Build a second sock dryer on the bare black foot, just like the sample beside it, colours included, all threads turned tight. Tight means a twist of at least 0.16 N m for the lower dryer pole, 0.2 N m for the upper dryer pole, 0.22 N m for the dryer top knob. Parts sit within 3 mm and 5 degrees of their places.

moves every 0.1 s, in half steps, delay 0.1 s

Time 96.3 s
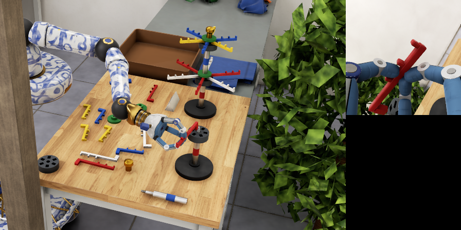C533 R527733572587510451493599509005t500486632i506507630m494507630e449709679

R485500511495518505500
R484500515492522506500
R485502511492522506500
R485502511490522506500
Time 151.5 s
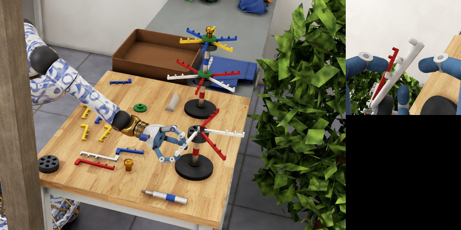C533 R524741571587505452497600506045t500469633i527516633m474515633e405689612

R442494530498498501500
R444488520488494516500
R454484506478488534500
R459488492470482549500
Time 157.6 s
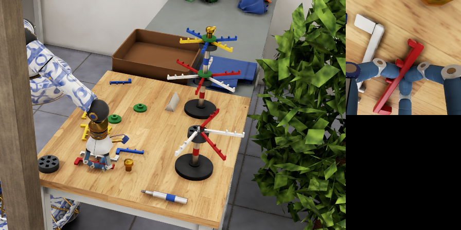C533 R454779588502600506471507405005t500486632i506507631m494507630e389673610

R513432495503508488500
R528422494507516477500t500511494e461472501
R545418492510524465500e451480497
R560420489510532455500m510491490e446486496
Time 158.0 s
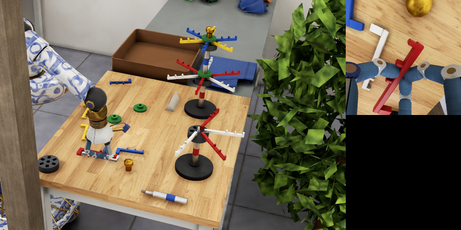C533 R457765587511599508466511407005t500486632i506507631m494507630e384666611

R566428489512540449500
R566434489514544450500
R564440490514546450500
R563446492514548450500
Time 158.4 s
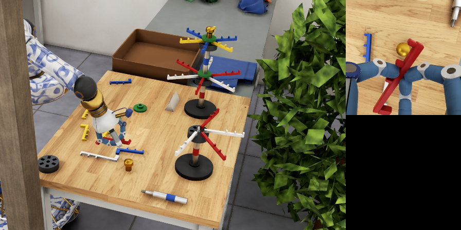C533 R472749584547588507449534421005t500486632i506507631m494507630e374663611

R559452495513550452500
R556456499512550456500
R551462500510550457500
R549466503509552459500
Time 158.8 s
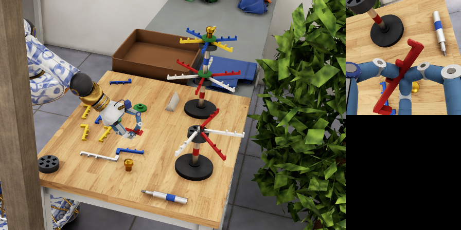C533 R486737583574567492441560446005t500486632i506507631m494507630e371659613

R544468506509554461500t500510495i489489488
R540470505507556461500e588454553
R537472507505558462500e593470552
R535474510504560464500e592490546
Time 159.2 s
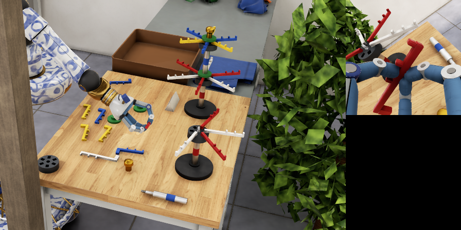C533 R496729583583544465446580474005t500485632i506507631m494507630e385649622

R532480514502562466500
R529482517500564465500
R526488520497564467500
R523492524495566468500
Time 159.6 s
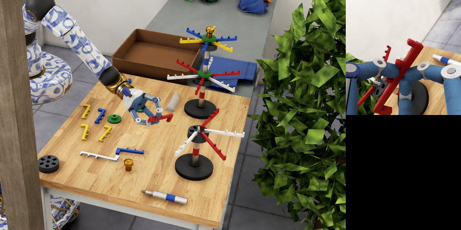C533 R503723585569524432464593497005t500485632i506506631m494507630e404650630

R522498528493568470500
R522504530490568471500
R518514531487566475500
R516526530487562478500
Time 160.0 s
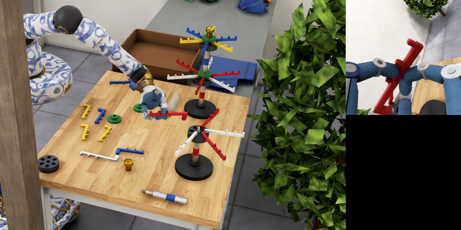C533 R507722589532509406488599505005t500485632i506506631m494507630e425665637

R511540525489546485500i489489487
R506546518492528492500
R500528508495512495500
R500510502
